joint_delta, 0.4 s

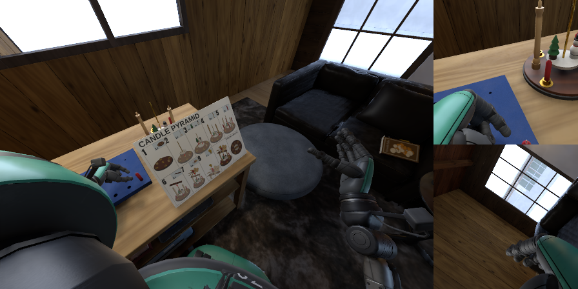R joints -18 9 -4 131 37 -6 61, 467 -139 305, 64 75 16, 75 -65 10, 96, tips 15 -12 123, 21 106 124, 4 106 125, -13 107 122, -28 104 102. L joints -45 6 47 130 40 -46 42, 254 489 97, 45 -24 -86, -48 -88 0, 13, tips 15 -27 124, 15 -66 125, 7 -43 74, -10 -40 66, -21 -39 60. Torso joints 276. Base. Head 22 43. Camera 116 31 595, 61 27 -74, 37 -93 -3

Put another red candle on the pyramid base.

L505515468480467522526501t500500500i500500500m500500500r500500499l500500500
